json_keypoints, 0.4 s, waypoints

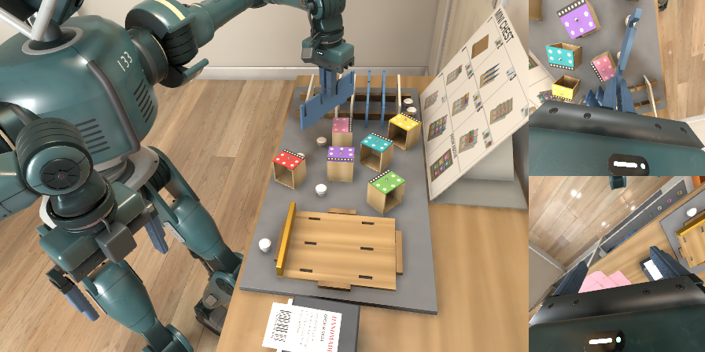R 373 -195 257, 0 0 -100, 0 100 0, 110. L 309 429 171, 0 1 -100, -99 16 0, 5. Base. Camera 749 -303 706, -50 54 -68, 79 60 -11
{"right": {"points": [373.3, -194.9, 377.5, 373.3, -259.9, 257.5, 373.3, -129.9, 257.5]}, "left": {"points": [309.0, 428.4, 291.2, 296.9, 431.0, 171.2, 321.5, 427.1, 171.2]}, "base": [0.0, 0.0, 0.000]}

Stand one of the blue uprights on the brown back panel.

{"right": {"points": [373.6, -194.8, 377.4, 373.5, -259.8, 257.4, 373.6, -129.8, 257.5]}, "left": {"points": [376.3, 331.8, 291.7, 369.6, 337.5, 171.6, 386.2, 326.4, 171.8]}, "base": [-0.1, 0.1, 0.000]}
